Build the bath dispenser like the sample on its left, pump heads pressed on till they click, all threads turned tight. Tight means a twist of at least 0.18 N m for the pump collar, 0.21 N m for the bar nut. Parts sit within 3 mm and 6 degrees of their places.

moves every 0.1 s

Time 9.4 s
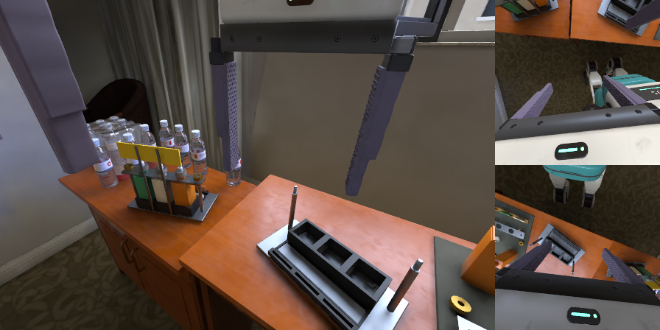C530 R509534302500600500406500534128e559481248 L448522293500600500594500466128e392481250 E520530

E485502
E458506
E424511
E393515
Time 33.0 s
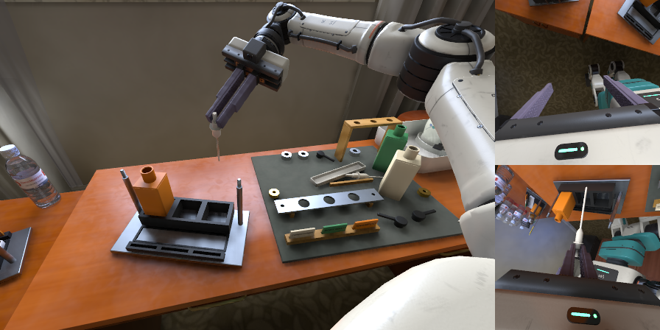C538 R479543341447548430584521451012e565518331 L406519229500600500583500556128e411480160 E466537

R448464487472508498500
R447467488476506498500
R448473489484504498500
R451479490491502499500
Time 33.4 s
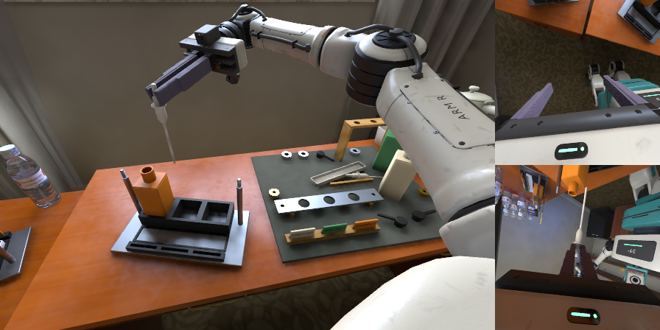C538 R459531337443529423581502441012e546519332 L406519229500600500583500556128e411480160 E466537

R460485491496501500500
R471493494
R484501497
R494507499
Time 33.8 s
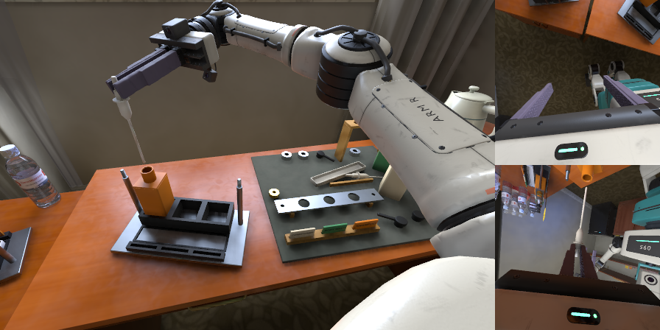C538 R445528333443526422581500441012e534520331 L406519229500600500583500556128e411480160 E466537

R499507501
hold
hold
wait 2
R500504500
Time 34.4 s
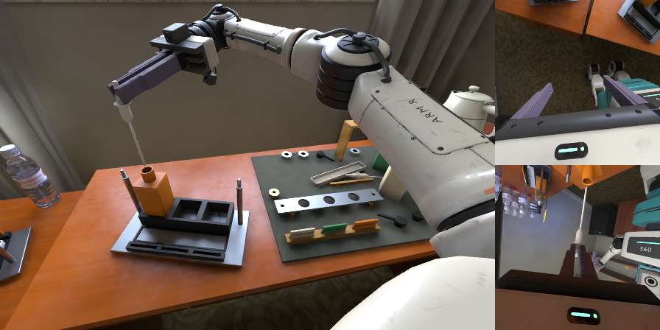C538 R445529334443526422580500441012e534520331 L406519229500600500583500556128e411480160 E466537

R500509499
R500512500
R500514500499500500500
R500521500e502506502
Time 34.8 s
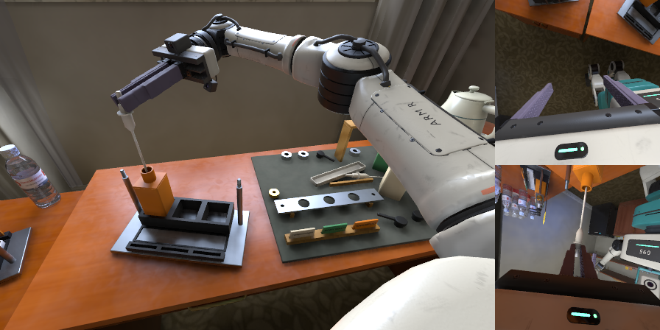C538 R445533334443526422580500441012e536523332 L406519229500600500583500556128e410480160 E466537

R500528500
R500532501
R500534501
R500532500500500499500
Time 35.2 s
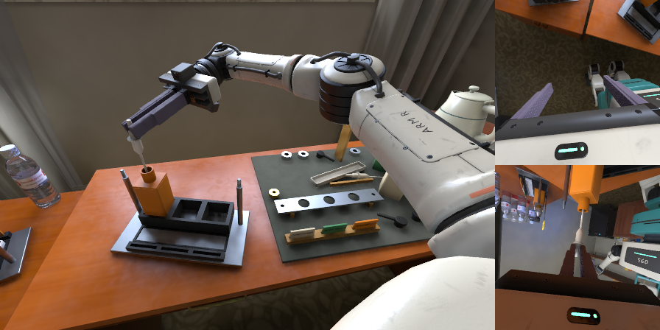C538 R445547334443525422581500441012e537528333 L406519229500600500583500556128e410480160 E466537

R500527500
R500520500
R500515500
R500512500
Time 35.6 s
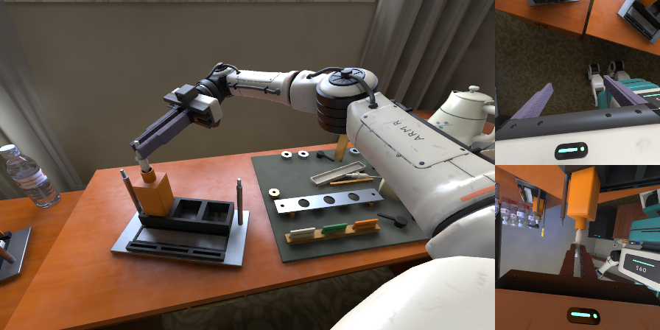C538 R445557334443526422581499441012e537532334 L406519229500600500583500556128e410480160 E466537

R500511500
R500511501
R500512500
R500512500
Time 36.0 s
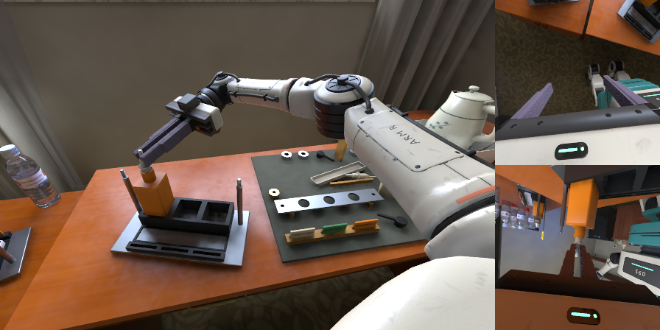C538 R445561334443526422581499441012e537535334 L406519229500600500583500556128e411480160 E466537

R500510500
R500505500
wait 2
R500501500
R500500500500500500511
hold
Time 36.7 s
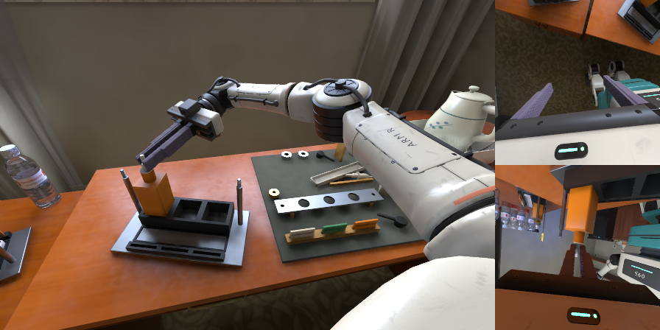C538 R445564334443525422581499441012e536536334 L406519229500600500583500556128e410480160 E466537

hold
hold
hold
hold
R500498500
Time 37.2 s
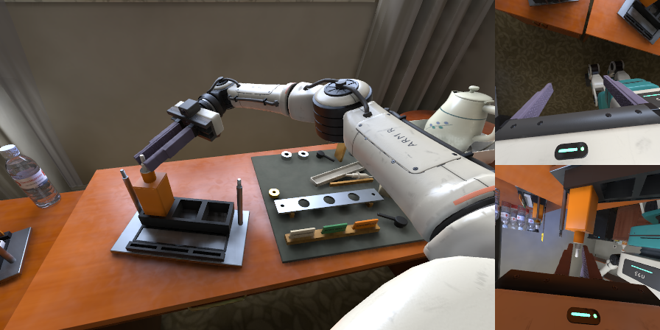C538 R445564334443525422581500441023e536536334 L406519229500600500583500556128e411480160 E466537

R500491500
R500483500
R501478500
R505477501
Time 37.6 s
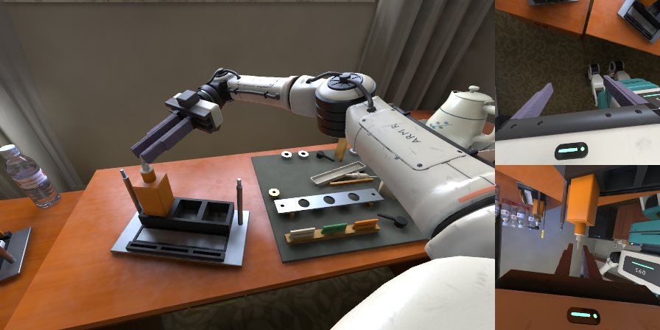C538 R445558334443525422581500441023e537533334 L406519229500600500583500556128e411480160 E466537

R517482504
R530491508501500498500e523487501
R545500512504501493500
R555507515508502489491
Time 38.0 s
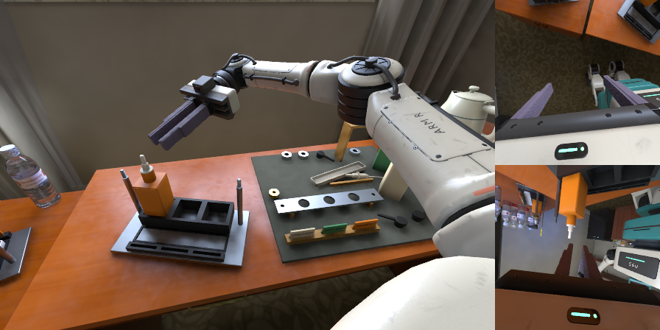C538 R458554337443530423580498440023e547527334 L406519229500600500583500556128e411480160 E466537

R559514517512503483500
R560521519515503479500
R560526520516504477500
R560528520517506477500
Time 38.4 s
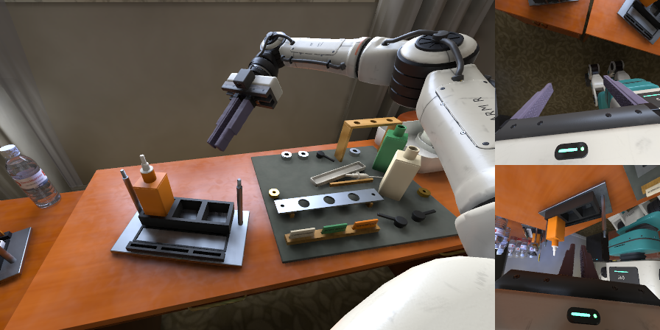C538 R484562345452560436574489434014e565519331 L406519229500600500583500556128e410481160 E466537

R559528521518507477500
R560526522518507478500e533495488
R560524524518507478500e532502488
R561521526519508479500
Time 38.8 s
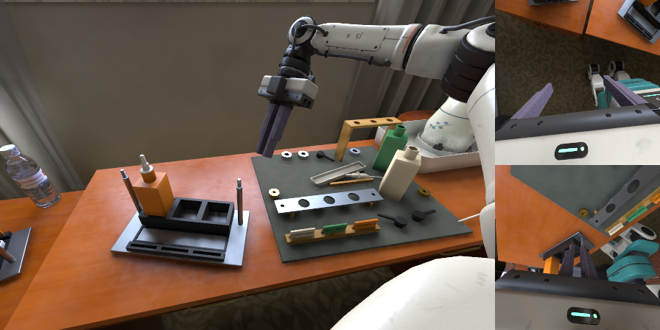C538 R510573355470587461561486422014e580517326 L406519229500600500583500556128e410480160 E466537

R562517526520509480500e532504485
R563513526520509481500e532508484
R562511527518508484500
R561510527515507487500e526518487
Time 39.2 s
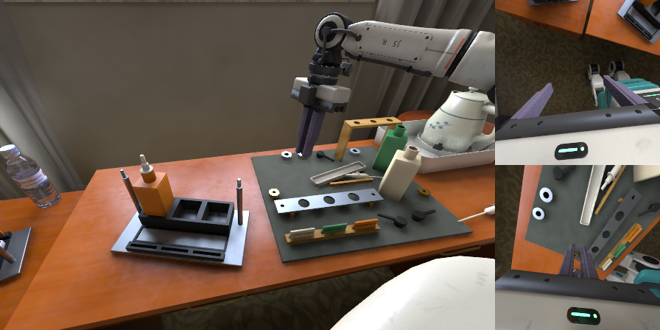C538 R537580367492599491547496412014e594520319 L406519229500600500583500556128e410480160 E466537

R560513525510504491500
R556517522505502496500
R546521518501501498500
R534522515
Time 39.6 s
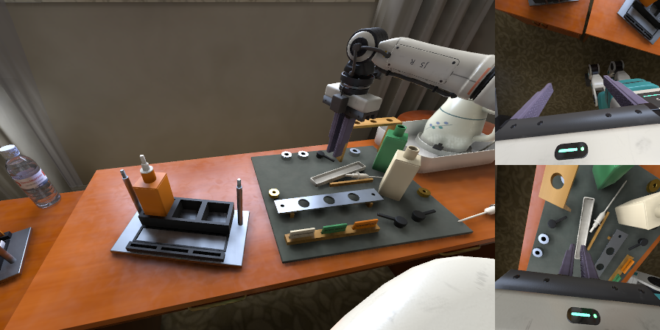C538 R560587376499600500543500410014e602528314 L406519229500600500583500556128e410481160 E466537

R519521509
R508518504
R502510501
R500503500
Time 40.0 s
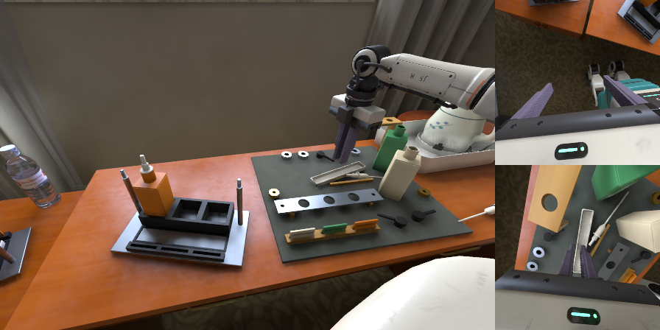C538 R566594379500600500543500410014e603531314 L406519229500600500583500556128e410481160 E466537

hold
hold
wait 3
R498508500
R496516500500499500500
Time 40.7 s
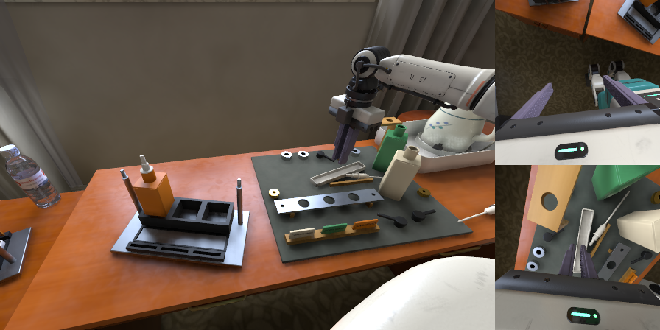C538 R565595379500600500543500410014e603531314 L406519229500600500583500556128e410480160 E466537

R497519499
R498517500
R499514500
R500510500
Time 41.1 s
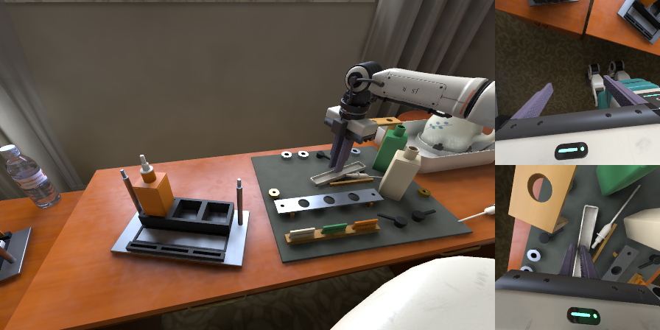C538 R564603379500600500543500410014e603532314 L406519229500600500583500556128e410480160 E466537

R500506500
R500502500501500500486
hold
hold
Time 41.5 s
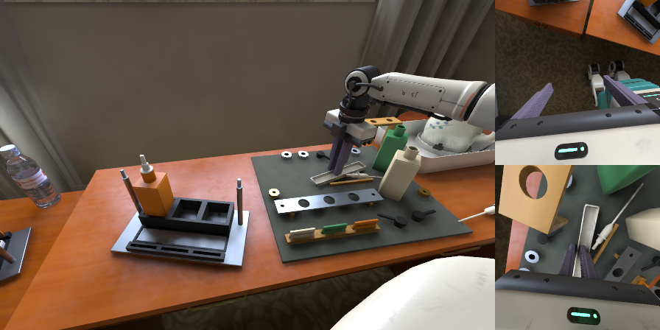C538 R564604379500600501544501410014e604533314 L406519229500600500583500556128e410480160 E466537

hold
hold
hold
R500499500
R500492500
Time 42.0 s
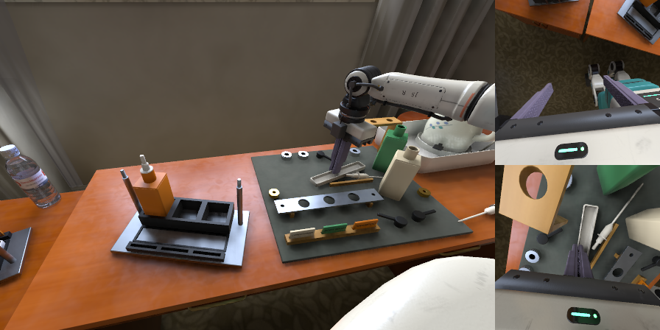C538 R564604378500600501543501410002e604533314 L406519229500600500583500556128e410481160 E466537

R500482500
R498471499
R495463498
R485459495
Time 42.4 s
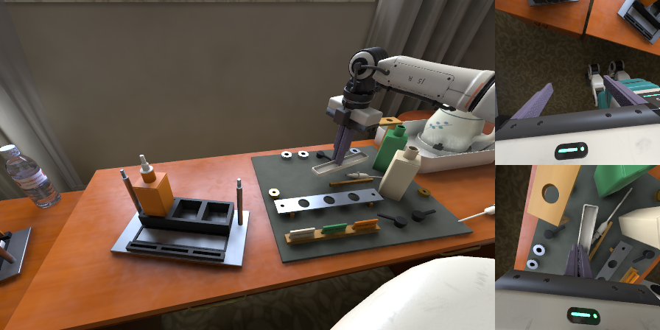C538 R563592378500600501544501410002e603531314 L406519229500600500583500556128e410480160 E466537

R474460491499499500500
R461471487499496500500
R450483484499492500500
R445495481499482500500
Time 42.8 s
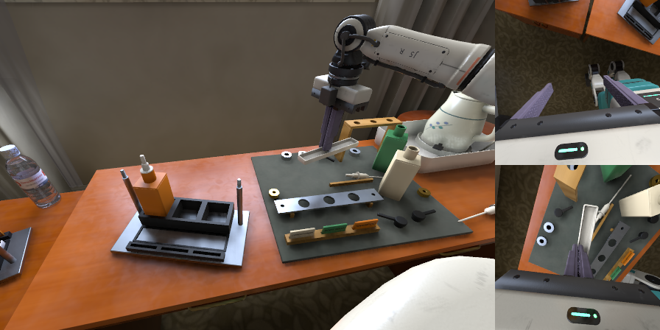C538 R547579373500600500549500413002e597525318 L406519229500600500583500556128e410480160 E466537

R443502479498472500500e476485513
R443504478498465501500e472485514
R444502478498460501500
R447496476497458501500
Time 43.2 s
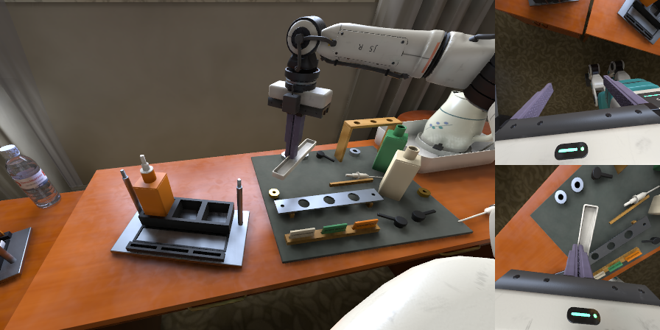C538 R523580363501600498585498448002e585519324 L406519229500600500583500556128e410480160 E466537

R451487474497458502500
R457479469497458502500
R463474464497458502500e477486503
R468474459497458503500e481485500
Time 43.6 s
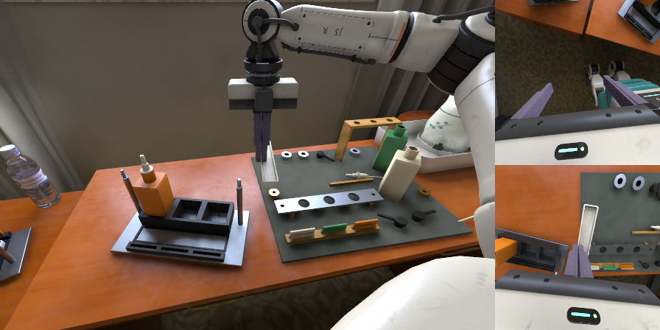C538 R504572350502600495600499509002e572513327 L406519229500600500583500556128e411480160 E466537

R472476454497458503500
R474481451497457503500
R474485449497457503500
R473490449496458503500
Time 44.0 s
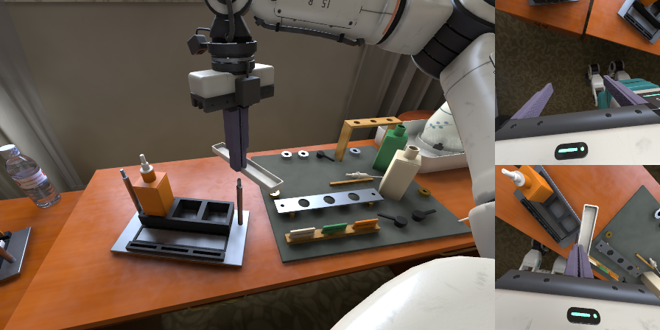C538 R493564331502600493579503562002e564508327 L406519229500600500583500556128e411480160 E466537

R471494452496460503500
R467500461496465503500e467495501
R464506472497471503500
R462516488498478503500
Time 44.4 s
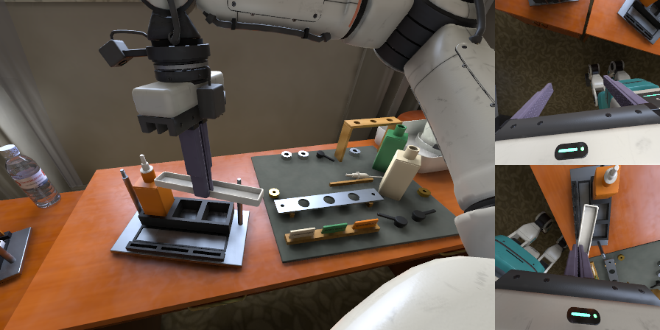C538 R478563311503599489528510596002e549507328 L406519229500600500583500556128e411480160 E466537

R462527502499484503500
R467541510499491502500
R475551513500496501500
R484555511
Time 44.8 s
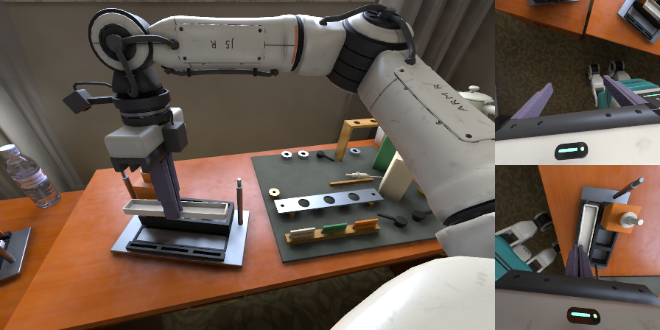C538 R464579314504599487511512599002e536515330 L406519229500600500583500556128e411480160 E466537

R492552508
R497540505e499516504
R500527502e500508502
R500513501
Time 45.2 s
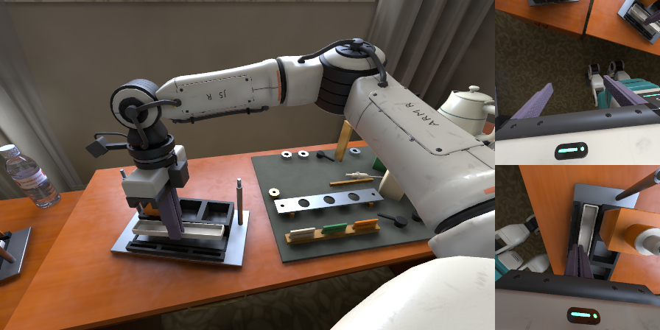C538 R461597316503599488511511599002e534523331 L406519229500600500583500556128e411480160 E466537

hold
hold
hold
hold
R500501500500501502500
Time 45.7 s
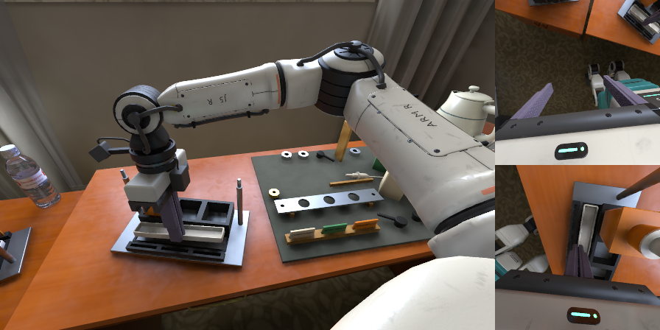C538 R461598316502599488512511599002e534523332 L406519229500600500583500556128e411480160 E466537

R500502500499501503500
R501504501
R500506501
R500505500
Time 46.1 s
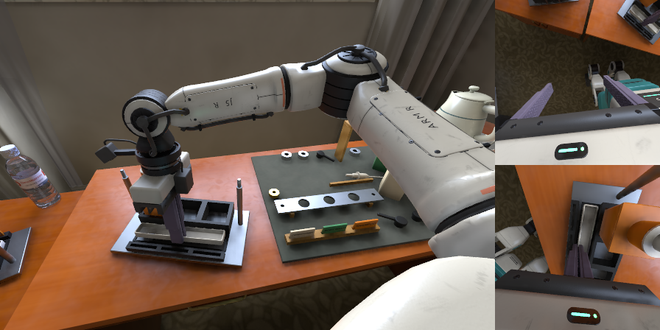C538 R461600316500599487512513598002e536524332 L406519229500600500583500556128e410480160 E466537

R500504500
R499502500
R498501500500500501500
R498501500501500502500
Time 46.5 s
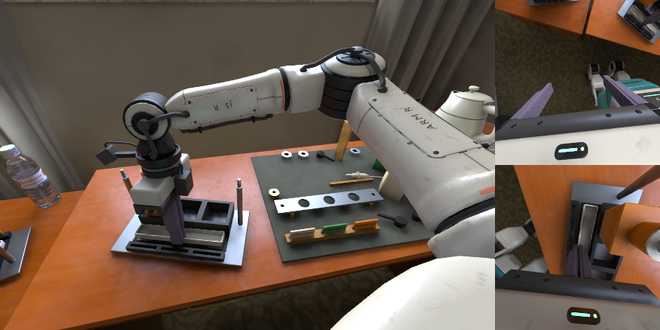C538 R461601316500599487512513598002e535525332 L406519229500600500583500556128e411480160 E466537

R498502500501500503500
R499502500500500503500
R499502500500500503500
hold
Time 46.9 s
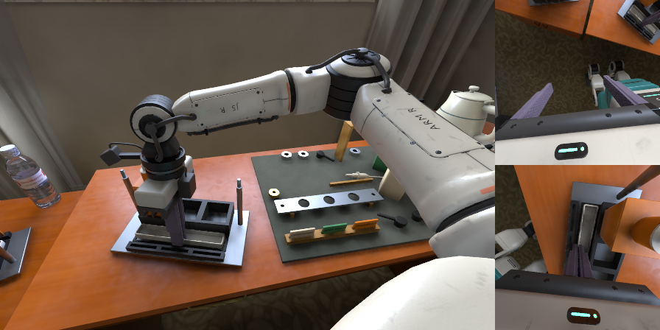C538 R461602316496599488512512599002e537525333 L406519229500600500583500556128e410480160 E466537

hold
R499500500
R500500500500500500510
R500500500500500500508
hold
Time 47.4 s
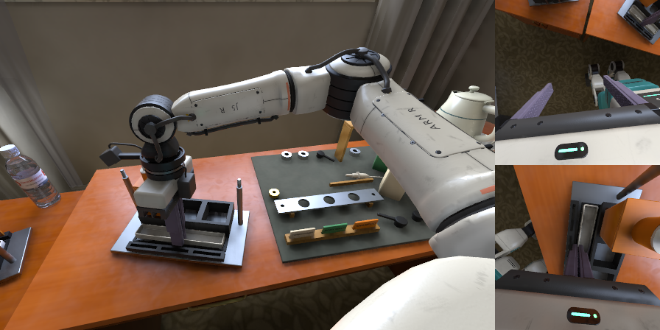C538 R461602316497599488512512599003e537525333 L406519229500600500583500556128e411480160 E466537

hold
R500498500
R500491500
R501481500
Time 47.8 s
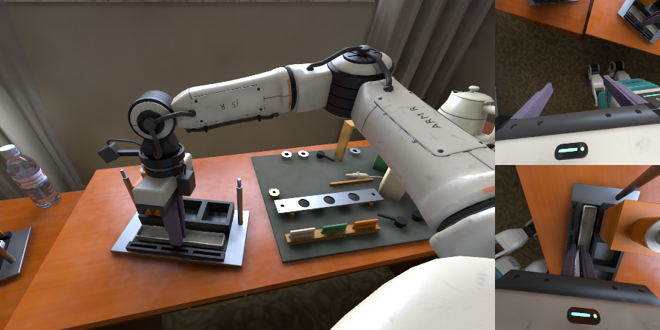C538 R461600316496599488512512599009e538525333 L406519229500600500583500556128e411480160 E466537

R502467501
R506456502500500500540
R517452507500501501540
R529453513501502502540
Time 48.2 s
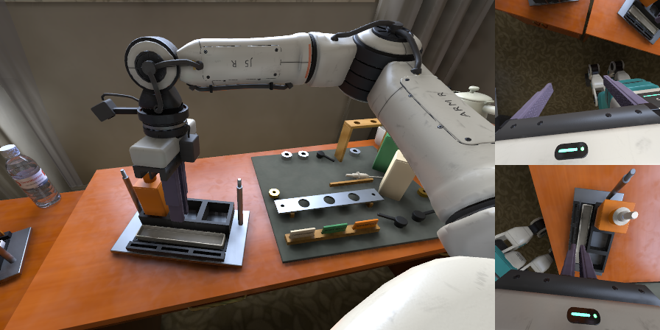C538 R465583317495599489512512599009e543518332 L406519229500600500583500556128e411480160 E466537

R541461518503505503540
R549469520505507505540e560490493
R553476521507509507540e567498489
R555480521507510507524e569508485
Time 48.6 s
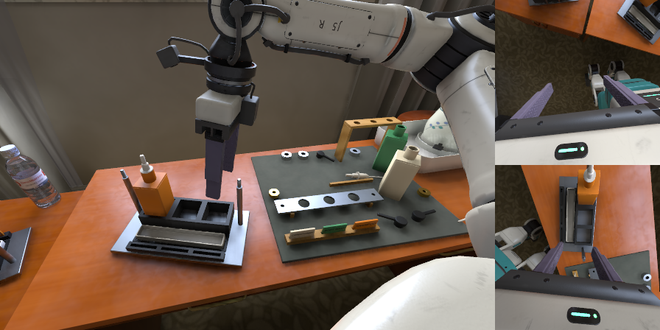C538 R488567327484599499523505597075e568514329 L406519229500600500583500556128e410481160 E466537

R556484521506510508500
R557485520506510508500
R558486518506510508500
R559488517506509508500
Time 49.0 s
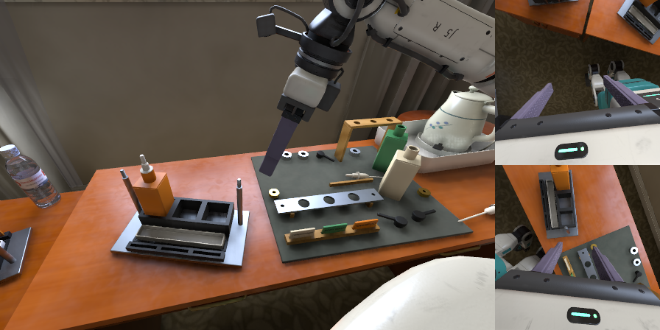C538 R509561334473596509536501593075e597524318 L406519229500600500583500556128e410481160 E466537

R560490515506509509500
R560491513505510509500
R561492510504509509500
R561493509504508508500e525539458
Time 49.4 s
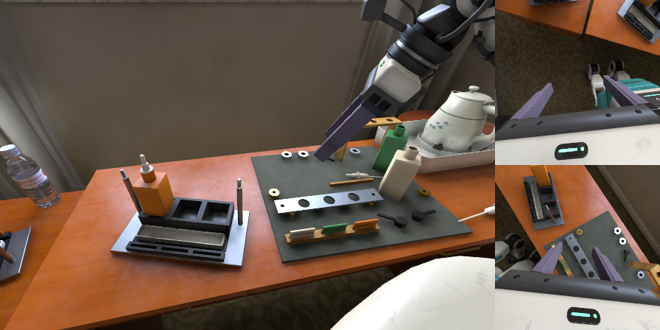C538 R536557340461590521548500588075e616541299 L406519229500600500583500556128e410481160 E466537

R563495507503506505500e516536465
R563497506502504503500e511527469
R563499505e511513469
R564501505e512499467
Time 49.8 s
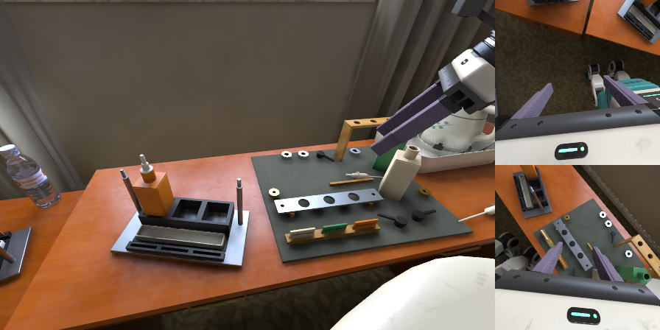C538 R566555343457586527554500584075e622553284 L406519229500600500583500556128e410480160 E466537

R564504506e511490468
R563506508e510483468
R561511512500500499500e508478472
R557515516e506474478
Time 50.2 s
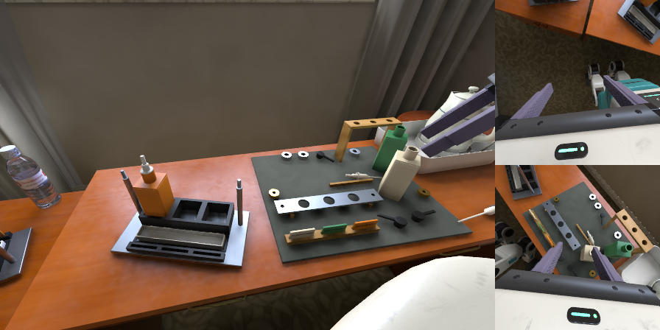C538 R593559346457586526553501585075e627548270 L406520229500600500583500556128e410481160 E466537

R545517517e504473486
R532516516e502481496
R515515513e499495501
R503514509e500500501
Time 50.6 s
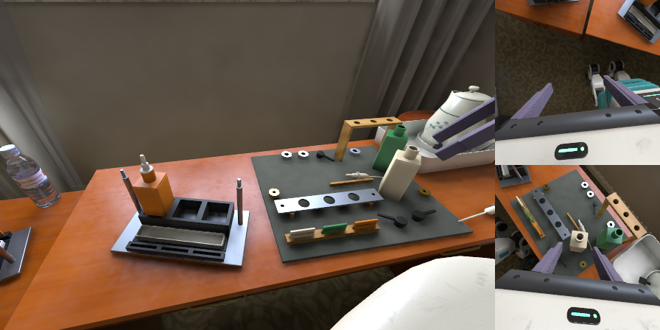C538 R604565352457586526553501585075e628540267 L406519229500600500583500556128e410480160 E466537

R498509505e500500499
Re500500499
hold
hold
hold
